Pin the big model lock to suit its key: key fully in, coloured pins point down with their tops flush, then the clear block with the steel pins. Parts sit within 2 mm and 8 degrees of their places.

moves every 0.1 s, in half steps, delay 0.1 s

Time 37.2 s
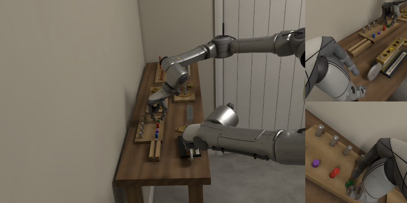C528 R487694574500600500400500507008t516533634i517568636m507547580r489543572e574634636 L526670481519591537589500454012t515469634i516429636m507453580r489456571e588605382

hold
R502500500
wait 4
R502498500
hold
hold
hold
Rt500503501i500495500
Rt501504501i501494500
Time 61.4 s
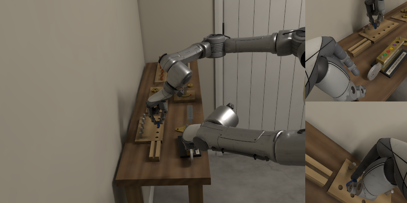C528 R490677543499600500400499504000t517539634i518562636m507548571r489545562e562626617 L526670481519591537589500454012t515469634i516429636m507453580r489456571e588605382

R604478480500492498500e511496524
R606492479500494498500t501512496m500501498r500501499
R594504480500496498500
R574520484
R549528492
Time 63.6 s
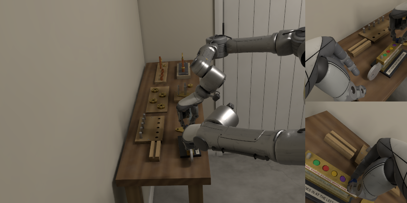C528 R519683537495600499400495498000t517539634i518562636m507549568r489546560e566630624 L526670481519591537589500454012t515469634i516429636m507453580r489456571e588605382

R502496502t500499500i500499500
R502494502i500501500
R502492502
R502486502t500500499i500501500
R502478508t500499500i500501500
R504468530t499495500i499505500m500500501r500500501
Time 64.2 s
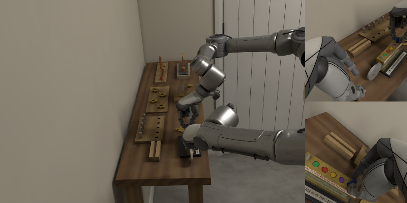C528 R519681537495600499400495498003t516537634i517564636m507549568r489546560e566629624 L526670481519591537589500454012t515469634i516429636m507453580r489456571e588605382

R510466555t499492500i499508499m500500502r500498505
R514476585500502498500t499490500i499510499m500498507r500499506
R516492603501504496500t498490500i499510500m500497507r500499506e554492579
R516502611501506496500t499494500m500499507r500499506
R516504611501506496500m500501504
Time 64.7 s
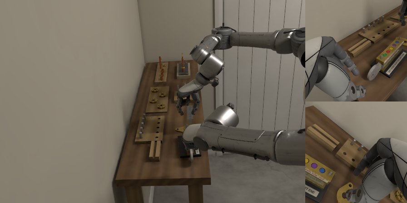C528 R521676555496600499400496500020t514525634i516576636m507546575r489545567e574624637 L526670481519591537589500454012t515469634i516429636m507453580r489456571e588605382

R516502611501506496500m500501504r500499503
R516506611
R516514605502504498500
R515526597501506496500m499500501
R510540567
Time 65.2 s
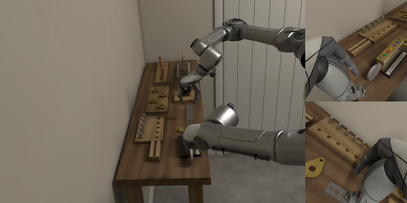C528 R525679583499600500400499505023t514523634i516578636m507547579r489543571e594620656 L526670481519591537589500454012t515469634i516429636m507453580r489456571e588606382

R506550538m500500501
R503544514
R503530503
R502512500
hold
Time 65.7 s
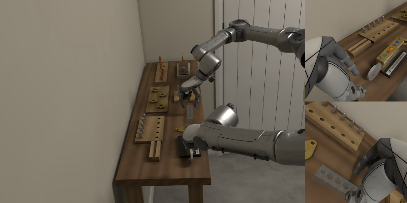C528 R526689590500600500400500506023t514523634i516578636m507547580r489543571e600624661 L526670481519591537589500454012t515469634i516429636m507453580r489456571e588606382

hold
R503508497
R503522497
R502536498
R502542500
R502538500500502500500
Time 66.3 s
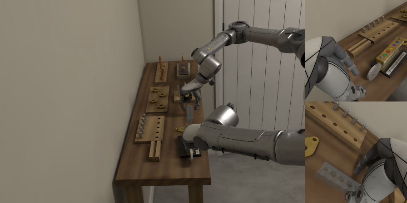C528 R526693590500600500400500506023t514523634i516578636m507547580r489543571e600626660 L526670481519591537589500454012t515469634i516429636m507453580r489456571e588606382

R502526500
R502510500
hold
hold
Rt500502500i500496500
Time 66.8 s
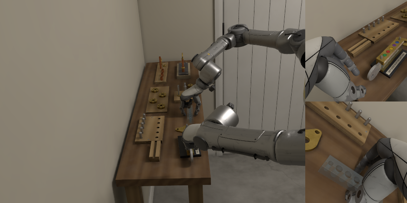C528 R526699590500600500400500507023t514523634i516578636m507547580r489543571e599630660 L526670481519591537589500454012t515469634i516429636m507453580r489456571e588606382

Rt501505500i500493500
Rt501505500i500493500
Rt501505500i501493499
Rt501504500i501493499
Rt500499500i500498500
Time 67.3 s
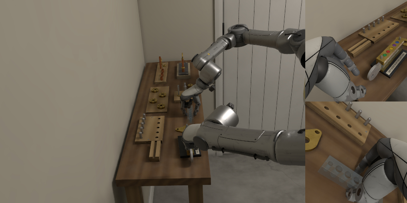C528 R526699590500600500400500507014t515528634i517570636m507547580r489543571e599630660 L526670481519591537589500454012t515469634i516429636m507453580r489456571e588606382

Rt500505499i500494499m500500499
Rt501511497i501489497m500500497r500500497
R502496500t501515496i502485495m500500496
R502488500t501515496r500500497
R502474498t501515496i502485495m500500497r500500497
R501450494t501516496i502486496m500500497r500500497
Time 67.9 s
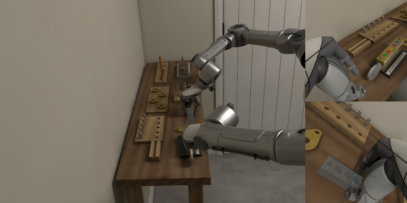C528 R526699590500600500400500507012t515529634i516568635m507547577r489543568e599629660 L526670482519591537589500454012t515469634i516429636m507453580r489456571e588606382

R500428482500498500500t501515496m500500497r500500497
R496424454500496500500t501515496m500500497r500501497
R494430424500494500500t501515496m500500497r500501497
R491442402500494500500t501515496m500500497r500501497
R490452394500494500500t501515496m500500497r500501498
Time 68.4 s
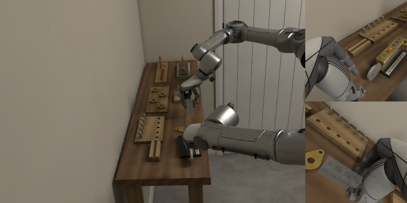C528 R525683581500600500400500504012t515529634i516568636m507547572r489544563e593623656 L526670482519591537589500454012t515469634i516429636m507453580r489456571e588606382

R491464389500494500500t501515496m500501497
R491474389500494500500t501515496r500502499
R490484388500494500500t501515496
R490490388t501515496
R491496391498498502500t501515496
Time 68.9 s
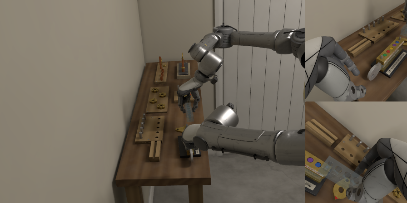C528 R522675553501600500400501499013t515530634i516568636m507548568r489547560e574623637 L526670481519591537589500454012t515469634i516429636m507453580r489456571e588606382

R491498400t501515496
R495502417t501515496
R497506437t501515496
R499512465t501515496
R501512485t501515496
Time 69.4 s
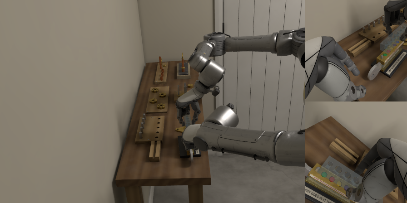C528 R519676529500600500400500498013t515530634i516568636m507548568r489547560e561624616 L526670481519591537589500454012t515469634i516429636m507453580r489456571e588606382

R502508498t501515496
Rt501515496
Rt501515496
Rt501515496
Rt501515496i503485495
R501502504500500498500t501515496
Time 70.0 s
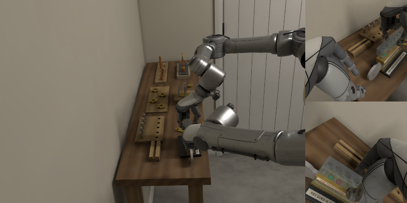C528 R519678526500600500400500498013t515530634i516568636m507548568r489547560e561626614 L526670481519591537589500454012t515469634i516429636m507453580r489456571e588606382

R499508504t501515496
R499514504500502498500t501515496
R502516502t501515497e501520496
R504516501t501515497
R504512501t501515496
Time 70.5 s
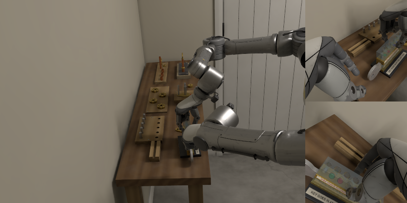C528 R518681527501600500400501499013t515529634i517568635m507548568r489547560e561628613 L526670481519591537589500454012t515469634i516429636m507453580r489456571e588605382

R502506502t501515496
Rt501515496
Rt501515496
Rt501515496
Rt501511497i501489497
Rt500504499i500496499
Rt500499500i500501500
hold
Ri500501500
Rt500499500
Rt499497500i500503500
Rt499495500i500506500m500499503r500499503
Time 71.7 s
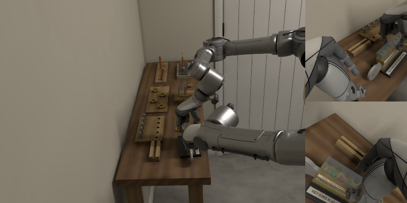C528 R518682527501600500400501499016t515527634i517571636m507548568r489547560e561629613 L526670481519591537589500454012t515469634i516429636m507453580r489456571e588605382

Rt500497500m500499507r500499506
Rt500500499m500498508r500499506
R502496502t500501500m499500507r500499506
R502486502t500501500m499500505r500498505
R500474502
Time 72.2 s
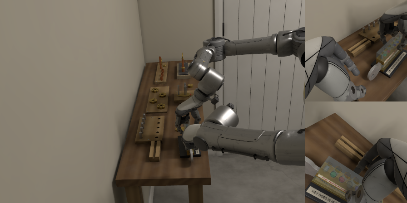C528 R518682527501600500400501499021t514525634i517577636m507547577r489545568e561629613 L526670481519591537589500454012t515469634i516429636m507453580r489456571e588605382

R489456506i499499500m500500502r500499502
R474446512
R444464524500502500500
R417492534500504500500
R404512539500506500500
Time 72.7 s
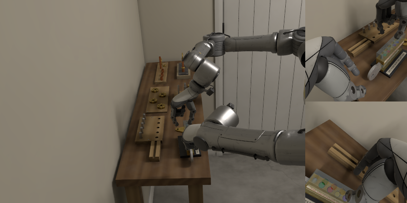C528 R510673530501600500400501500021t514525634i516576636m507547580r489543571e561623614 L526670481518591537589500454012t515469634i516429636m507453580r489456571e588605382

R402516539500506502500e498520490
R402516539501506504500e494518481
R402516539501506504500e493512479
R404516537499506504500e489510470
R406520537e491516467
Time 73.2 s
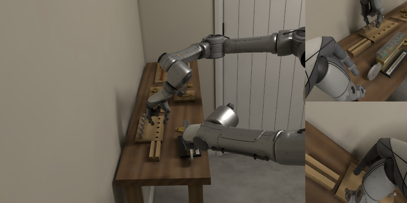C528 R487677538501600501400501505020t514525634i516576636m507547580r489543571e560625611 L526670481519591537589500454012t515469634i516429636m507453580r489456571e588605382

R421534533e491522465
R440550527500502502500e492530463
R466554515
R485548507
R499538504
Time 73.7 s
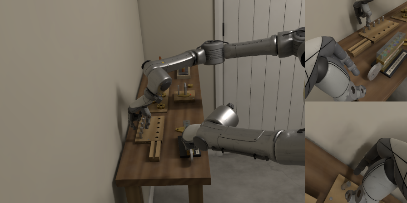C528 R468686545501600500400501507020t514525634i516576636m507547580r489543571e558630603 L526670481519591537589500454012t515469634i516429636m507453580r489456571e588605382

R502526502
hold
hold
hold
hold
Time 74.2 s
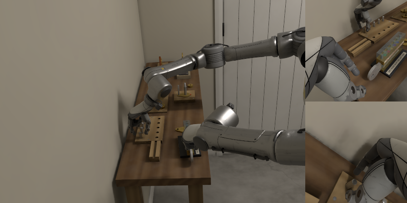C528 R467692545500600500400500507020t514525634i516576636m507547580r489543571e558633603 L526670481519591537589500454012t515469634i516429636m507453580r489456571e588605382

Rt500503500i500495500
Rt501505500i500493500
Ri500493499
Rt501504500i501493499
Rt501504500i501494500
Ri500496500
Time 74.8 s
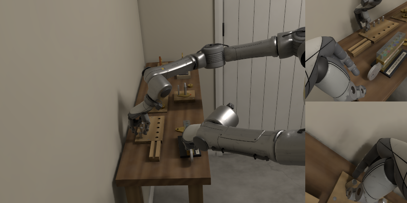C528 R467692545500600500400500507010t515531634i517567635m507547580r489543571e558633603 L526670481519591537589500454012t515469634i516429636m507453580r489456571e588605382

Rt501504500i500496500
Rt500504500i500495500
Rt501504500
Rt501504500i501495500
Rt500501500i500498500
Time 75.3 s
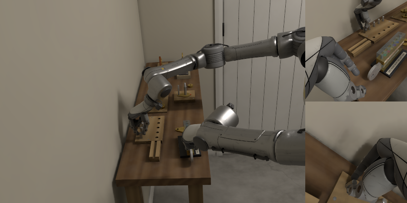C528 R467692545500600500400500507002t516536634i517562636m507547580r489543571e558633603 L526670481519591537589500454012t515469634i516429636m507453580r489456571e588605382

Rt500505499i501494498m500500499r500500499
Rt501509497i502490496m500500496r500500497
Rt501510497i502490496
R502494502t501511497i502489497m500500497r500500497
R504484501t501511497m500500497r500500497
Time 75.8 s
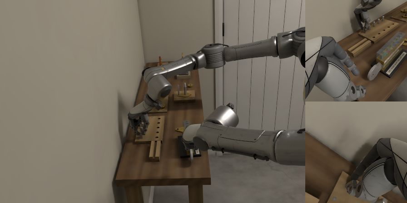C528 R467692545500600500400500507000t516537634i518560635m507547576r489543568e558633603 L526670481519591537589500454012t515469634i516429636m507453580r489456571e588605382

R504464501t501511497i501489496m500500497r500500497
R508442500t501511497m500500497r500500497
R523426491500498500500t501512496i501488495m500500497r500501497
R546424478500496500500t501512496m500500497r500501497
R570434463500494500500t501512496m500500497r500501497
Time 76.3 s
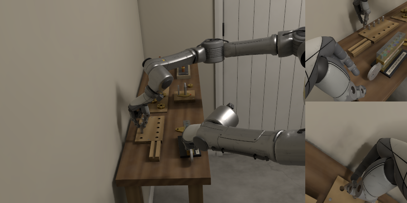C528 R470680544500600500400500506000t516537634i517559636m507547572r489544563e558628605 L526670481519591537589500454012t515469634i516429636m507453580r489456571e588605382

R585452455500494500500e503482516
R592464452500494498500t501512497i502489496m500501498r500501498e502490508
R594468451500494498500e501490504
R595470449500494498500e500490500
R595472449500494498500
